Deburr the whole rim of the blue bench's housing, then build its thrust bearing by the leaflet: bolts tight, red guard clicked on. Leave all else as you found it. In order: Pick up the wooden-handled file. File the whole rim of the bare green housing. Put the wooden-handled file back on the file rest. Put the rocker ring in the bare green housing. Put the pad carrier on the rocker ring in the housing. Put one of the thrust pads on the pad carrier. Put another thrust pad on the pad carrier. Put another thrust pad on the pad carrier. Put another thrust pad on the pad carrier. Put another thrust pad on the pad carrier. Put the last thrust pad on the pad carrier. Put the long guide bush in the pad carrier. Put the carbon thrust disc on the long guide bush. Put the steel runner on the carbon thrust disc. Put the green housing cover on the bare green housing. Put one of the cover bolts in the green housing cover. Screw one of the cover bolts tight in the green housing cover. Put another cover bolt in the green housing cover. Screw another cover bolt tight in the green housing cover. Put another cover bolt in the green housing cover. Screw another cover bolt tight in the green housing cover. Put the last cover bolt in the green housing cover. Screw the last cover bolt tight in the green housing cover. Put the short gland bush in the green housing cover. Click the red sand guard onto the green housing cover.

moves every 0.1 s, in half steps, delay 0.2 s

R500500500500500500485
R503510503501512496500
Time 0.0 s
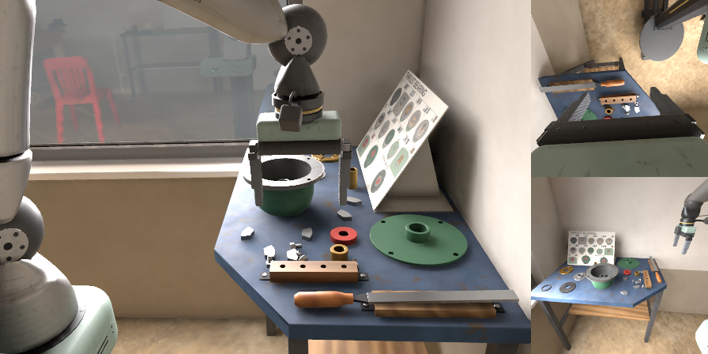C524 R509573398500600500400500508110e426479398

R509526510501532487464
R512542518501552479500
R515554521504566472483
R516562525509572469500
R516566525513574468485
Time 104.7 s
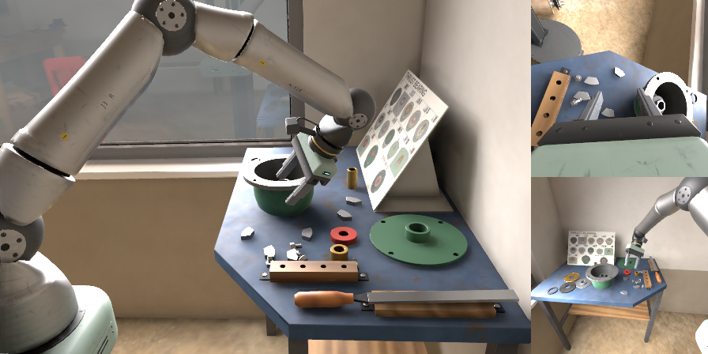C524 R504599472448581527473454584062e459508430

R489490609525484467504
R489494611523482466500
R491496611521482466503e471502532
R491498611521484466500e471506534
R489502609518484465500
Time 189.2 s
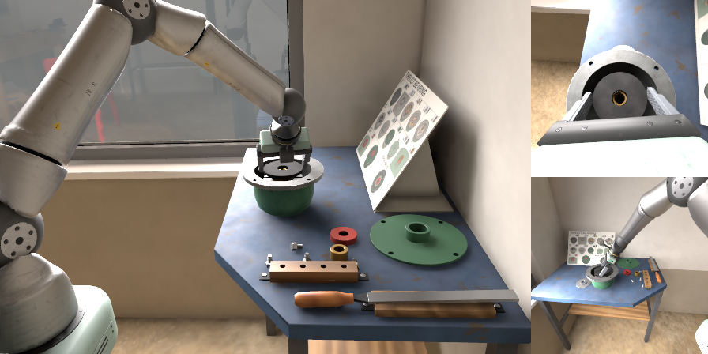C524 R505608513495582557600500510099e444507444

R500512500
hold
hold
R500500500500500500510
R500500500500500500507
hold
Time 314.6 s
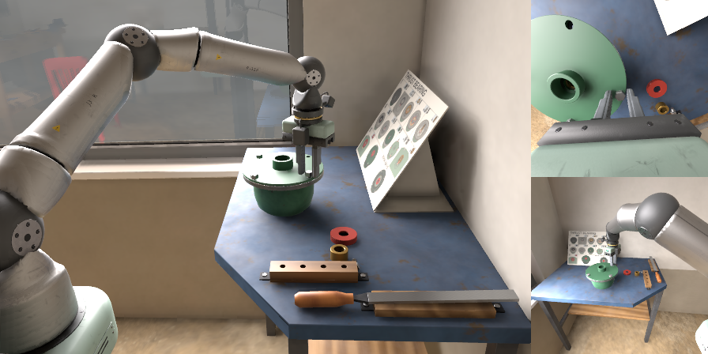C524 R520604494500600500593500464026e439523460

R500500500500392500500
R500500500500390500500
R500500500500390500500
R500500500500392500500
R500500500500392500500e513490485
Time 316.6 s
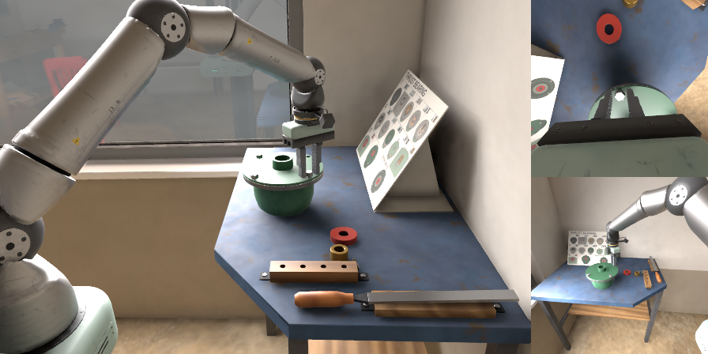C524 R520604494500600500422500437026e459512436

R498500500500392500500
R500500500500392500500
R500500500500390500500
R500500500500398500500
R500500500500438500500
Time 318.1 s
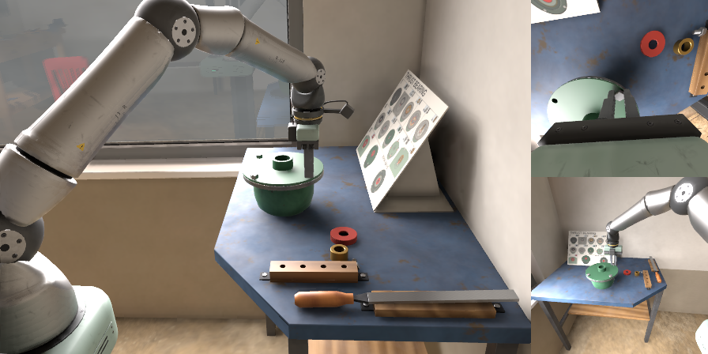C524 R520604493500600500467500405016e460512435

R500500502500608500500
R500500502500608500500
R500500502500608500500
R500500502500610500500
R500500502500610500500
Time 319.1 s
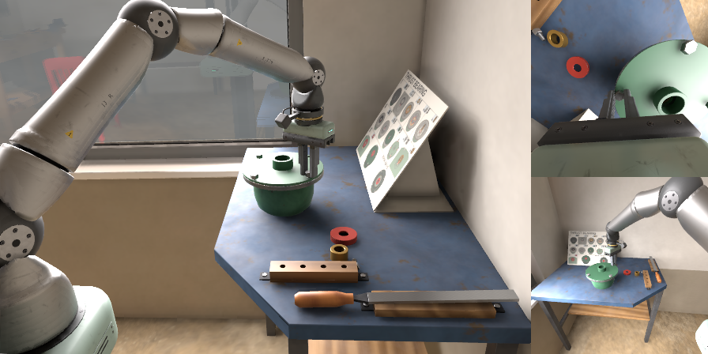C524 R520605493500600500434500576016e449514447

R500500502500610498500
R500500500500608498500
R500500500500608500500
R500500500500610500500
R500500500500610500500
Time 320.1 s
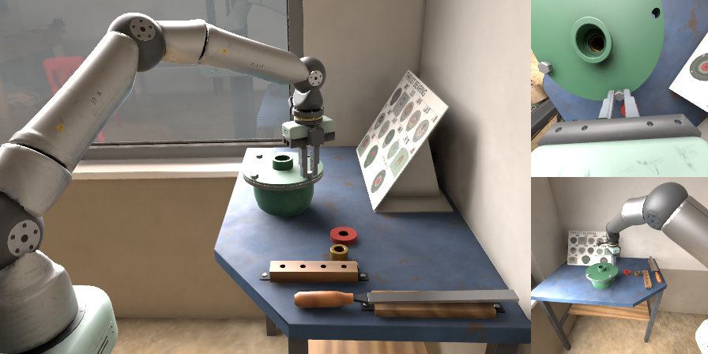C524 R520605494499600500598501519015e441522458

R500500500500610500500
R500500500498610500500
R500500500498600500500
R500500500500562500500
R500500500500514500511
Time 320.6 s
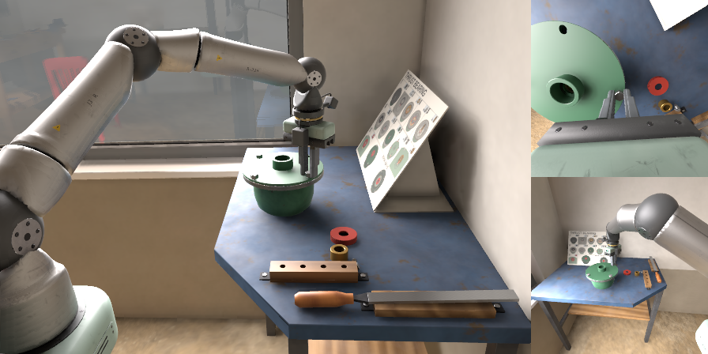C524 R520605494499600500566500425015e438527463

R500500500500456500500
R500500500500412500500
R500500500500394500500e507486488
R500500500500390500500
R500500500500392500500
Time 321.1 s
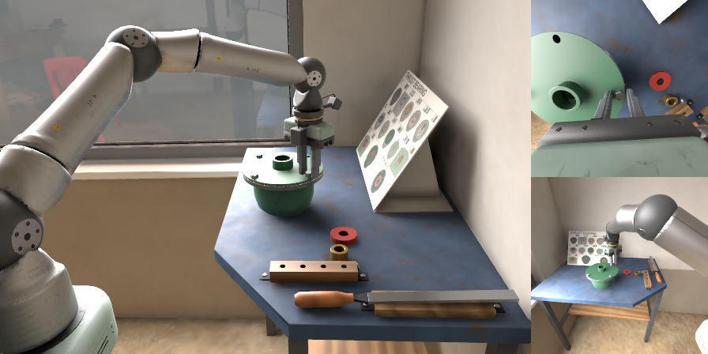C524 R520605494499600500584501445026e439525461

R500500498500392500500
R500500502500392500500
R500500500500392500500
R500498500500390500500
R500498500500390500500
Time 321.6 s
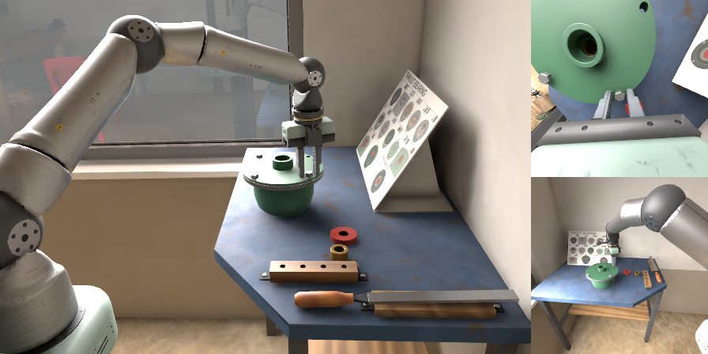C524 R520605494500600499589500545026e443520456

R500500500500392500500
R500500500500392502500
R500500500500392502500e514492482
R502500500500392500500
R498500500500390500500
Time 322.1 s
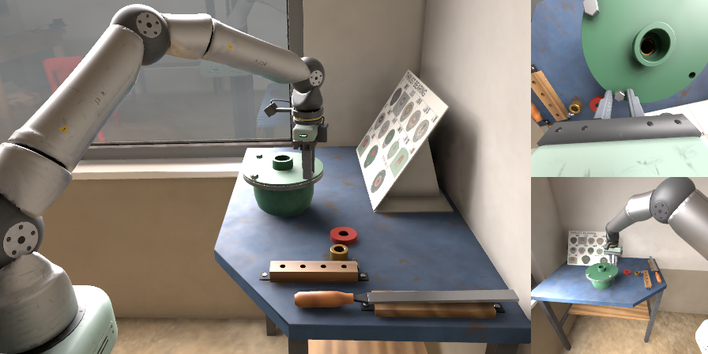C524 R520605494500600500506500600026e447516450

R500500500500392500500
R500500500500392500500
R500500500500392500500
R500500500500392500500
R500500500500390500500
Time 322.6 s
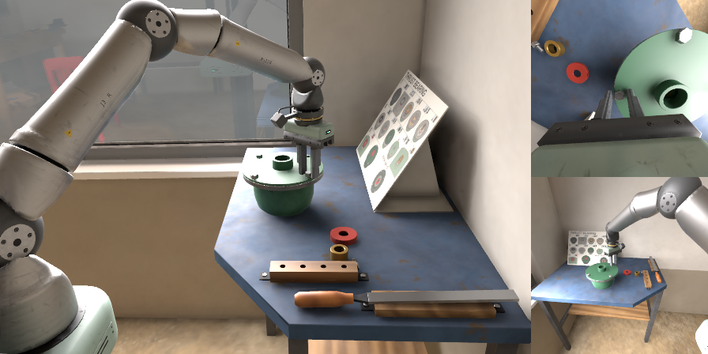C524 R520605494500600500416500555026e452513444

R500500500500392500500
R500500498500392500500
R500500500500392500500
R500500500500392500500
R500500500500392500500
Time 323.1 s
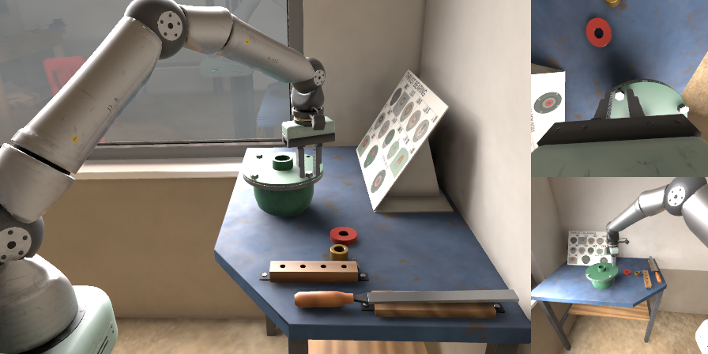C524 R520605494500600500411500455026e457512438

R500500500500390500500
R500500500500392500500
R500500500500392500500
R500500500500392500500e515504484
R500500500500400500500
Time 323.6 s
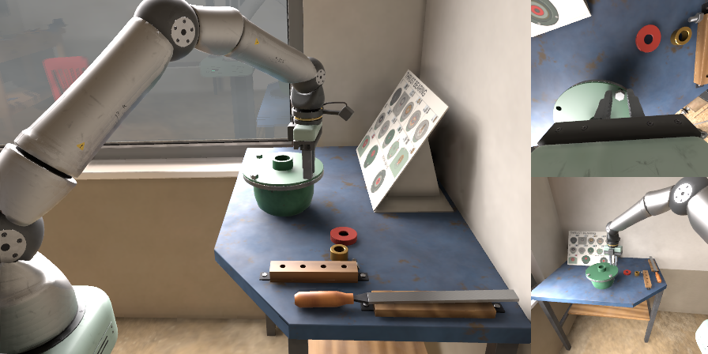C524 R520605494500600500494500400026e463513432

R500500500500438500500
R500500500500478500500
hold
hold
hold
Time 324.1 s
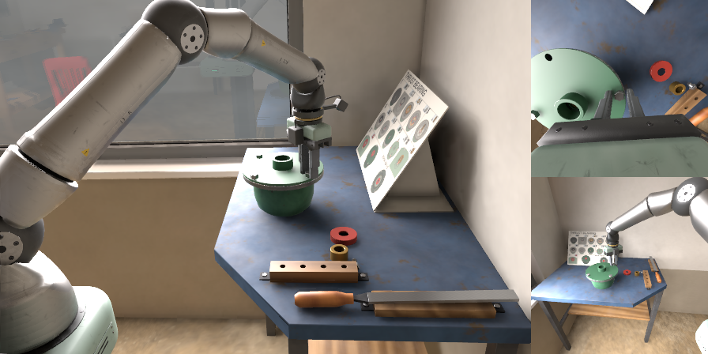C524 R520605494500600500552500415026e465513430

R500500500500548502474
R500500500500594500500
R500500500500608500500
R500500500500608500500
R500500500500608500500
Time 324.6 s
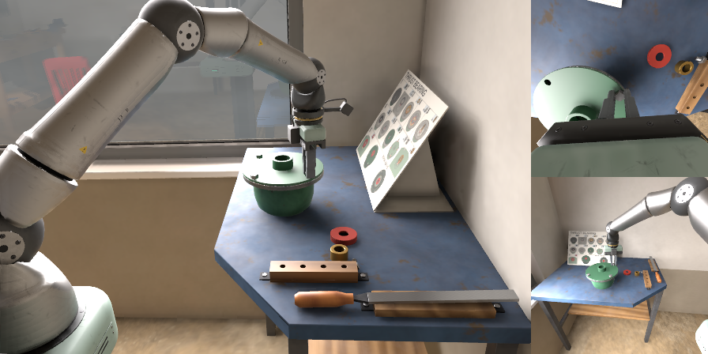C524 R520605493500600500498500400016e462513433

R500500500500610500500
R500500502500610500500
R500500502500608500500
R500500502500608500500
R500500502500608500500
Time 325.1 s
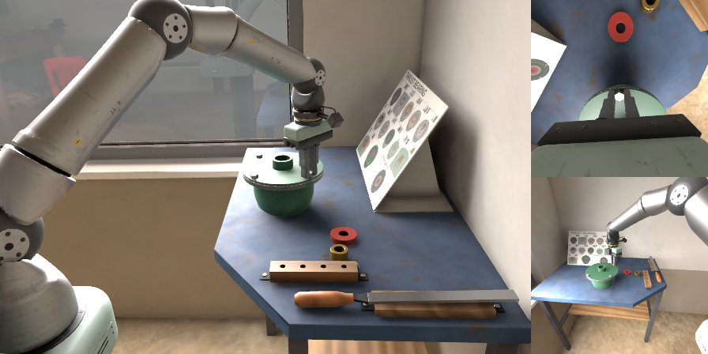C524 R520605493500600500412500452016e457512438

R500500502500608500500
R500500502500608500500
R500500502500608500500
R500500502500610500500e478508528
R500500502500608500500
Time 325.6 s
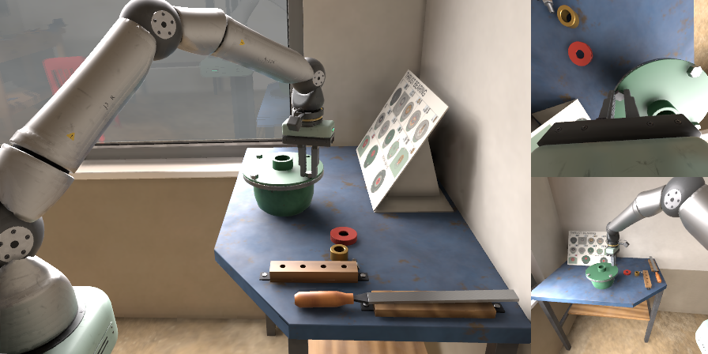C524 R520605493500600500414500552016e452513444

R500500502500608500500
R500500502500608500500
R500500502500610500500
R500500500500610500500
R500500500500608500500
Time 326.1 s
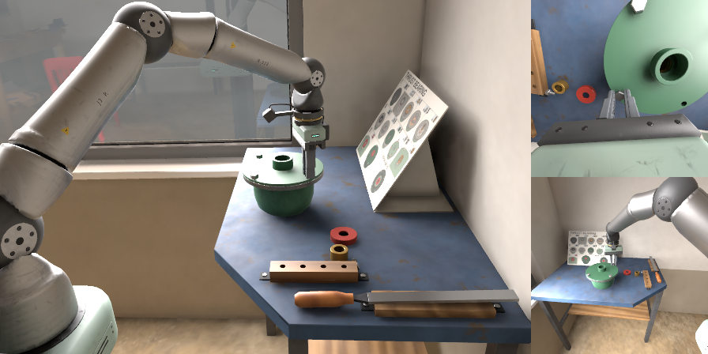C524 R520605493500600500502500600016e446516450

R500500500500608500500
R500500500500608500500
R500500500500608500500
R500500500500610500500
R500500500500608500500e483522525
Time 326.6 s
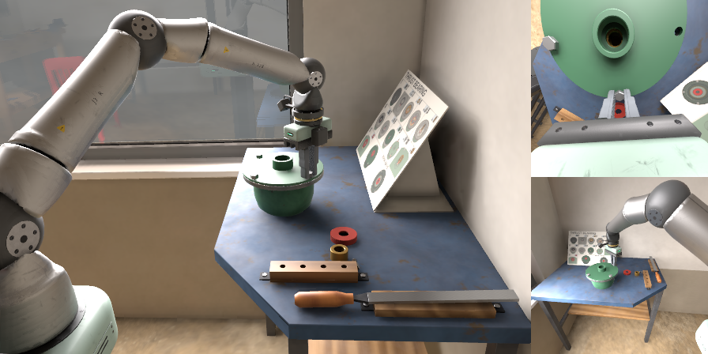C524 R520605494500600500588500548016e442520456

R500500500500608500500
R500500500500608500500
R500500500500608500500
R500500500498608500500
R500500500498602500500
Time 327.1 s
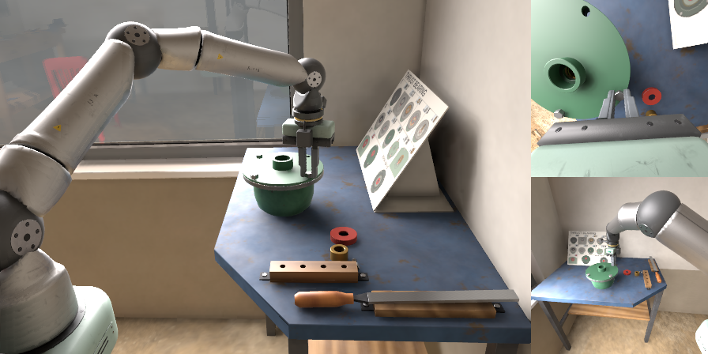C524 R520605494500600501586500448016e438525461

R500500500500564500500
R500500500500514500511
R500500500500456500500
R500500500500412500500
R500500500500394500500e507486488
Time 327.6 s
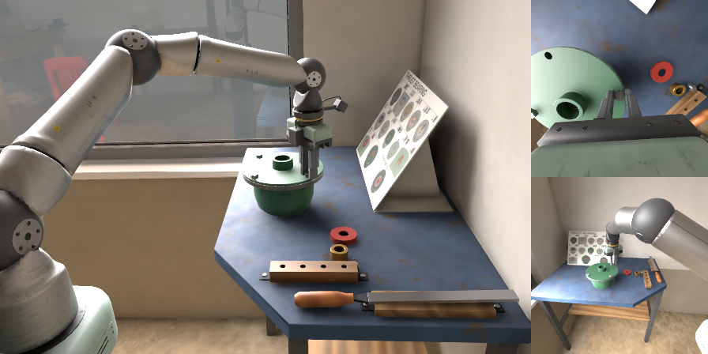C524 R520605494500600500564500423027e438527463

R500500500500390500500
R500500500500390500500
R501500498500392500500
R498500500500392500500
R498500500500392500500
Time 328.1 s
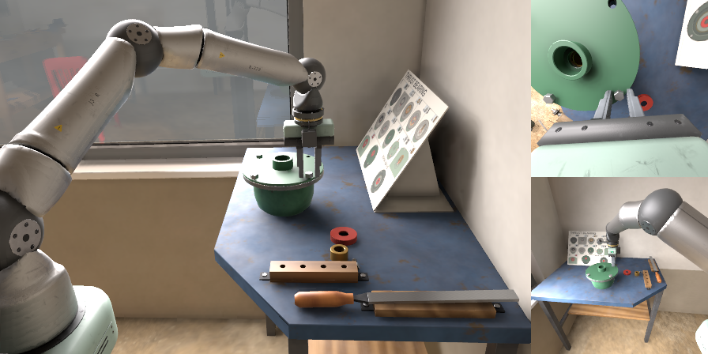C524 R520605493500600500599500515027e441522458

R500498500500392500500
R502500500500390502500
R500500500500390502500
R500500500500392500500
R500500500500392500500e511490485
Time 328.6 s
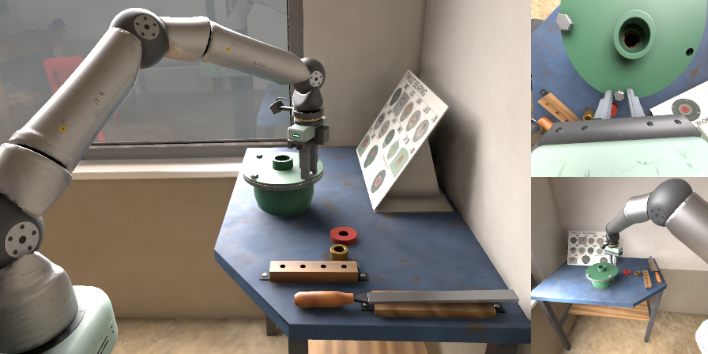C524 R520605493500600500536500593027e445517452

R500500500500392500500
R499500502500392500500
R500500500500392500500
R502500500500392500500
R500500500500392500500
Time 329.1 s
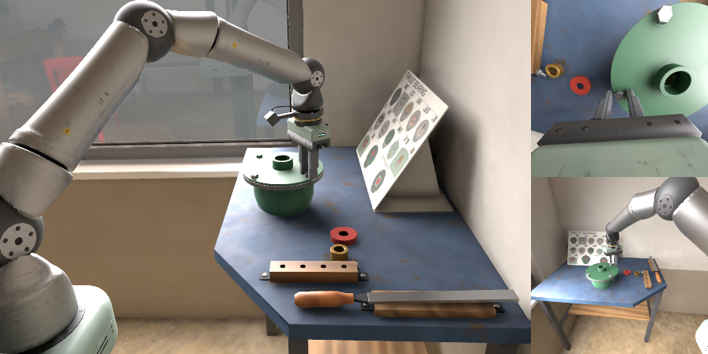C524 R520605494500600500437500578027e450514447

R500500500500392500500
R500500500500390500500
R500498500500390500500
R500498500500392500500
R500500500500392500500
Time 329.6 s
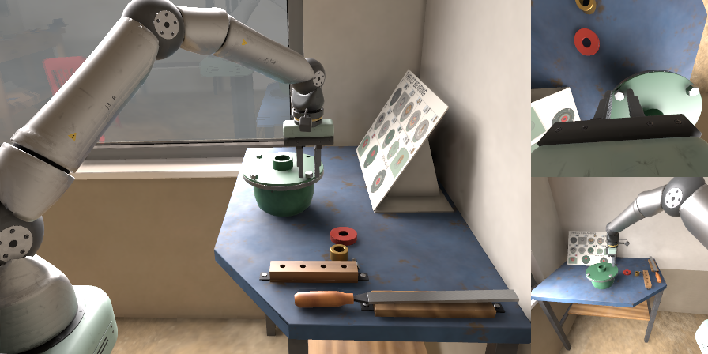C524 R520605494500600500401500484027e455512441

R500502500500392500500
R500500500500392500500
R500500500500392500500
R500500500500392500500
R500500500500392500500
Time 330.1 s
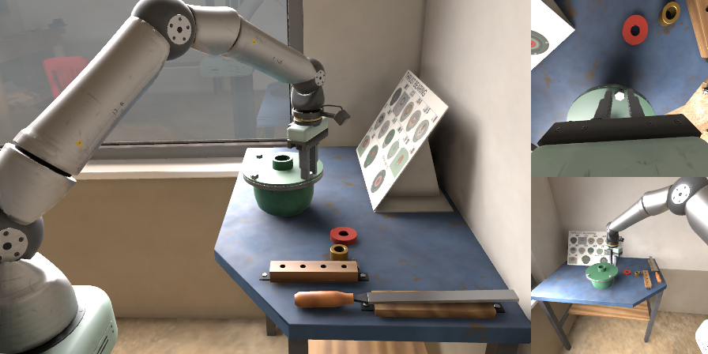C524 R520605494500600500464500407027e461512435

R500500500500392500500
R500500500500398500500e513504485
R500500500500438500500
R500500500500480500500
hold
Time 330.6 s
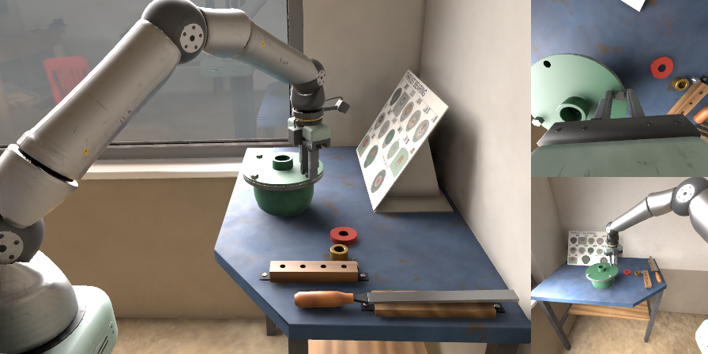C524 R520605494500600500550500413026e465513430

hold
hold
R500500500500546500474
R500500500500592500500
R498500500500608500500
R498500500500610500500
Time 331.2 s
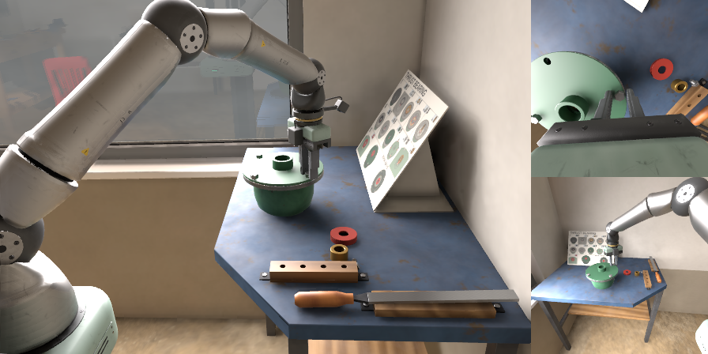C524 R520605494500600500529500404016e463513432

R498500500500608500500
R498500500500608500500
R499500502500610500500
R499500502500608500500
R499500502500608500500
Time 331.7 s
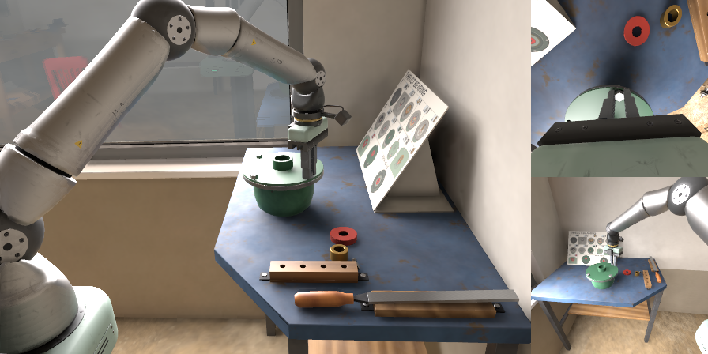C524 R520605493500600500431500427016e458512437

R500500502500608500500
R500500502500608500500
R500500502500608500500
R500500502500608500500
R500500502500610500500
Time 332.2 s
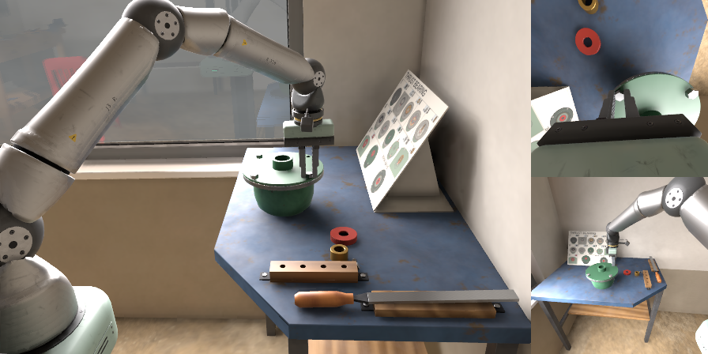C524 R520605493500600500403500523016e453513443

R500500502500610500500e477508526
R500500502500608500500
R500500502500608498500
R500500502500608498500
R500500502500608500500
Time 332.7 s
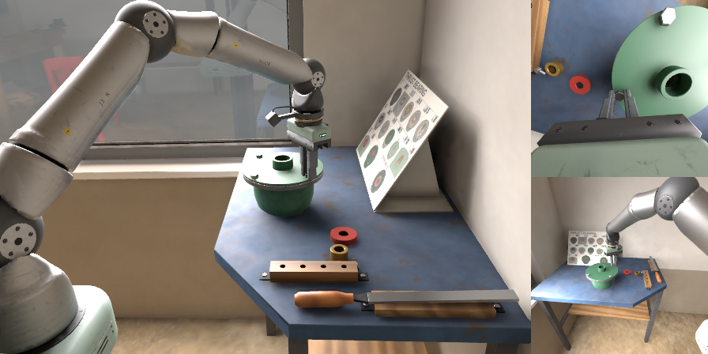C524 R520605493500600500471500596016e447516450

R500500500500610500500
R500500500500610500500
R500500500500608500500
R500500500500608500500
R500500500500608500500e481520523
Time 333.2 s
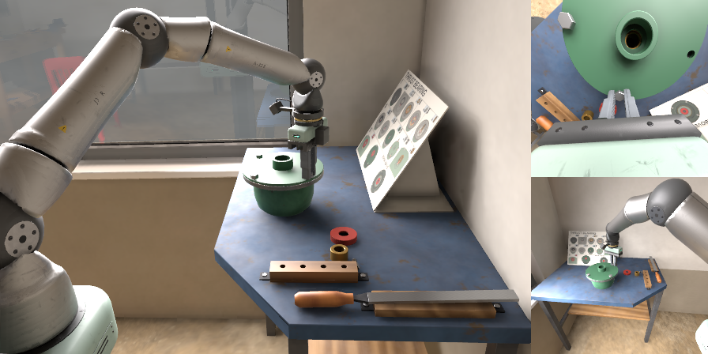C524 R520605494500600500569500573016e443519455

R500500500500608500500
R500500500498608500500
R500500500498608500500
R500500500500610498500
R500500500500610498500
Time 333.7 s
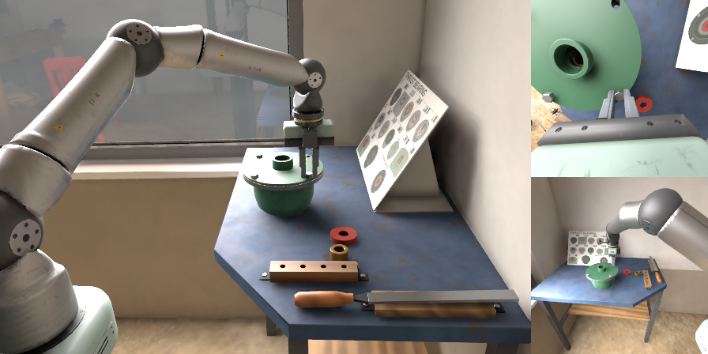C524 R520606494499600500597501477016e439524461

R500500500500600500500
R500500500500562500500
R500500500500514500511
R498500500500456500500
R500500500500412500500e506488490
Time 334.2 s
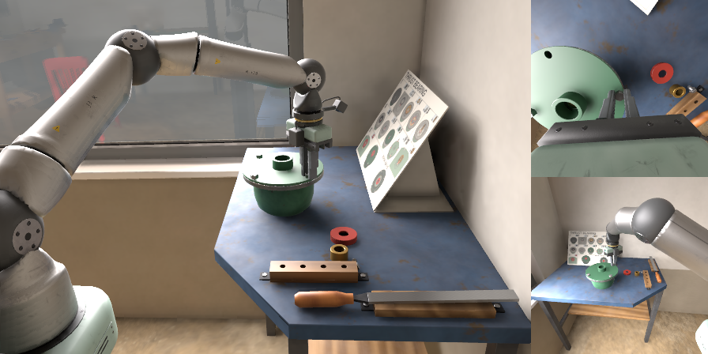C524 R520606494500600500552500414016e437527463

R501500498500394500500
R500500500500392500500
R500498500500392500500
R500500500500392500500
R500500500500390500500
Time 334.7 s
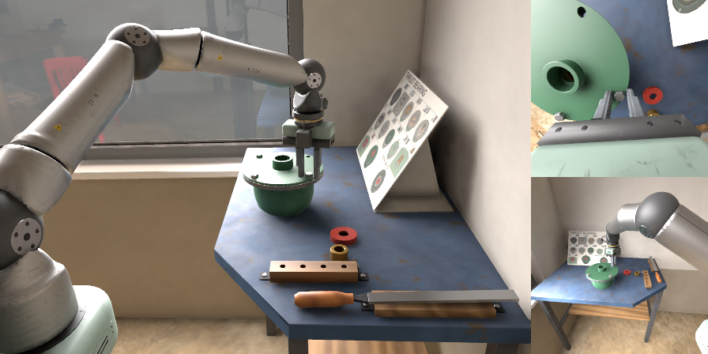C524 R520605494500600500599500484027e440523459

R500500500500390500500
R500500500500392500500
R500500500500400500500
R500498500500438500500
hold
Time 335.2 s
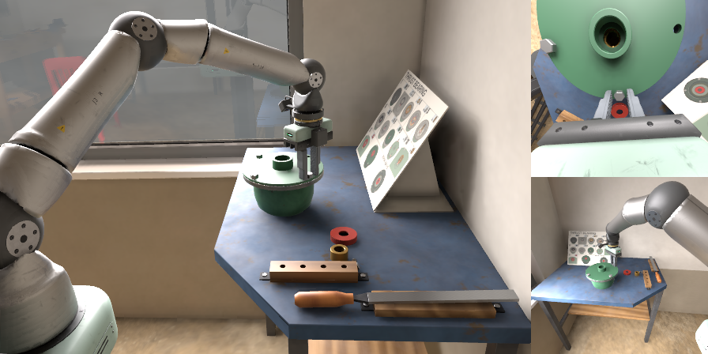C524 R520606494500600500564500577027e444518454

R500500500500498500500
hold
hold
R500502500500546500474e489510513
R500502500500590500500
R498500500500604500500
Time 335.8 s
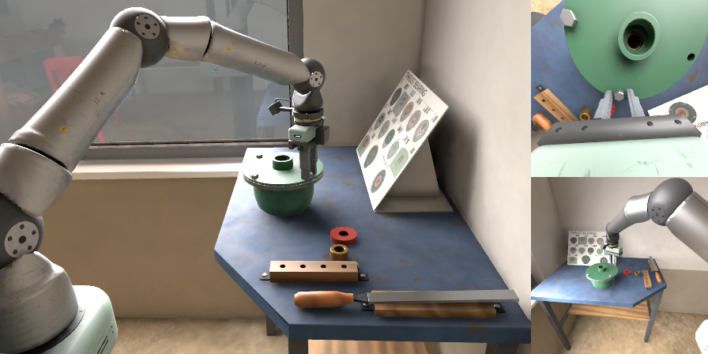C524 R520605494500600500553500585027e444519454

R500500502500600500500
R500500502500564500500
hold
R500502500
hold
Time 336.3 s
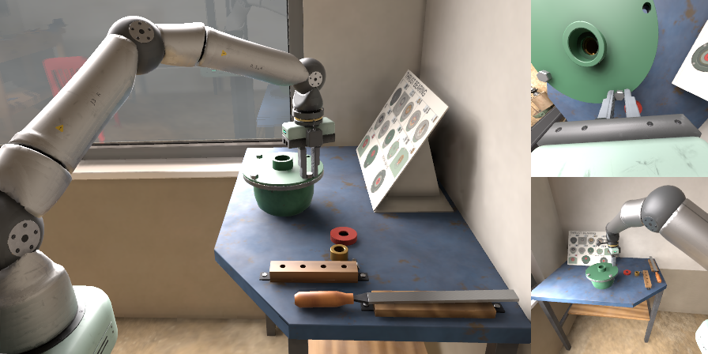C524 R520605494500600500597500525017e441521458

R500502500500502500510
R500502500500502500509
hold
hold
hold
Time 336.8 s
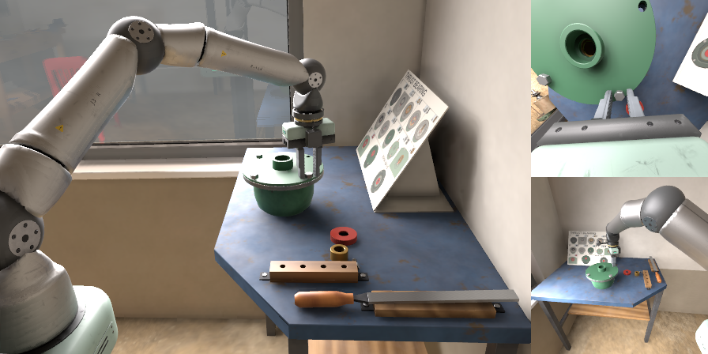C524 R520606494500600500597500524026e441521458

hold
R500480500
R501464498
R504468489500502500500
R509486475500506500503
R517504451500512500500
R526514426500520500500
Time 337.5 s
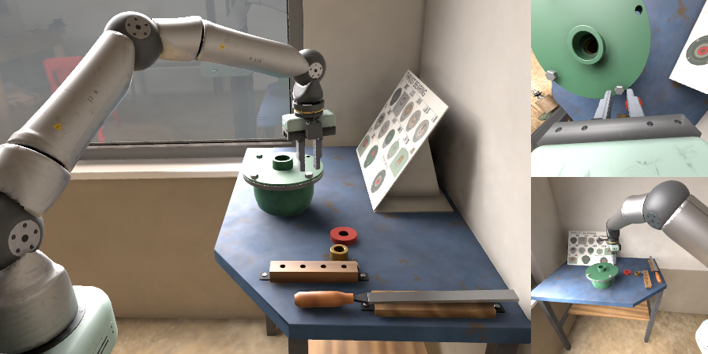C524 R521600492500600500597500522026e441518456

R531524413500524500500
R532530408500524500500e520498487
R532534408500522500500
R531536406500524500503
R531538406500524500500
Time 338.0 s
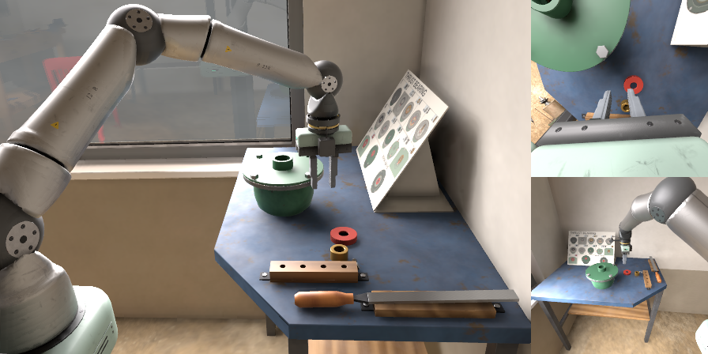C524 R528606470500600500600500503029e446517451

R530542411500522500500
R528542419498520500500
R525538430498518500500
R517532449500514500500
R509526469500508498500
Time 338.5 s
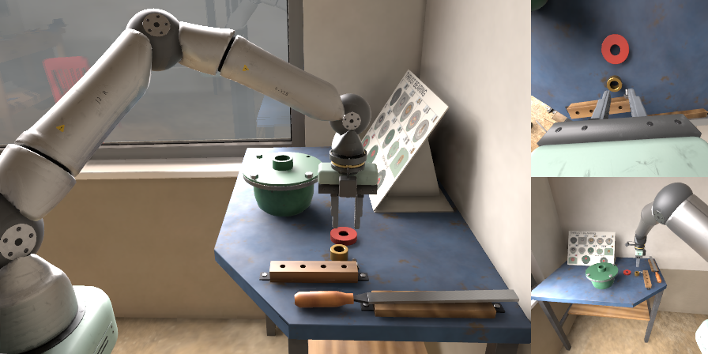C524 R536617446499600500598501482032e456520447

R505512488
R501504498500500500500
hold
hold
hold
